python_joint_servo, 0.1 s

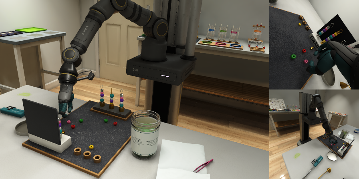R joints 31 57 18 82 -137 -19 95, 610 -93 787, 5 2 -100, 93 37 5, 11, tips 14 22 91, 15 56 92, 5 36 62. Torso joints 528. Base. Camera 1122 429 1201, -82 -41 -40, -46 89 4
arm.servo_j([0.542, 0.989, 0.316, 1.425, -2.392, -0.330, 1.663])
arm.gripper.move(0.011)
arm.move_thumb(0.014, 0.022, 0.091)
arm.move_index(0.015, 0.056, 0.092)
arm.move_middle(0.005, 0.036, 0.062)
torso.move(0.528)
base.move(0.000, 0.000, 0.000)

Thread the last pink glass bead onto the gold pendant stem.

arm.servo_j([0.545, 1.001, 0.321, 1.420, -2.390, -0.323, 1.654])
